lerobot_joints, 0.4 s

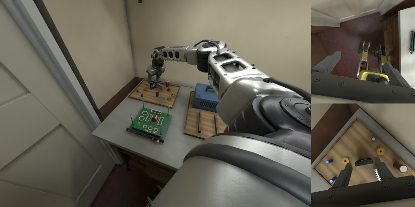R joints 94 52 -111 50 -78 58 5, 601 -491 80, 34 -5 -94, -14 -99 0, 58. L joints 155 50 -111 116 -41 101 -117, 282 192 366, 0 0 -100, 0 -100 0, 110. Torso joints 349. Base. Head -42 42. Camera 102 -56 450, 55 -50 -67, -67 -74 0
{"right_j1.pos": 94.2, "right_j2.pos": 51.6, "right_j3.pos": -111.2, "right_j4.pos": 49.9, "right_j5.pos": -77.9, "right_j6.pos": 58.2, "right_j7.pos": 5.1, "right_grip.pos": 53, "left_j1.pos": 154.5, "left_j2.pos": 49.6, "left_j3.pos": -110.7, "left_j4.pos": 116.1, "left_j5.pos": -41.0, "left_j6.pos": 100.6, "left_j7.pos": -116.5, "left_grip.pos": 100, "t1.pos": 349.4, "forward.pos": 0.0, "left.pos": 0.0, "turn_left.pos": 0.0, "pan.pos": -42.4, "tilt.pos": 41.8}

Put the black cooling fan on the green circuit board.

{"right_j1.pos": 90.4, "right_j2.pos": 50.4, "right_j3.pos": -110.8, "right_j4.pos": 47.8, "right_j5.pos": -77.3, "right_j6.pos": 55.1, "right_j7.pos": 4.7, "right_grip.pos": 53, "left_j1.pos": 154.6, "left_j2.pos": 49.7, "left_j3.pos": -110.7, "left_j4.pos": 116.1, "left_j5.pos": -41.0, "left_j6.pos": 100.6, "left_j7.pos": -116.5, "left_grip.pos": 100, "t1.pos": 349.4, "forward.pos": 0.0, "left.pos": 0.0, "turn_left.pos": 0.0, "pan.pos": -42.4, "tilt.pos": 41.8}
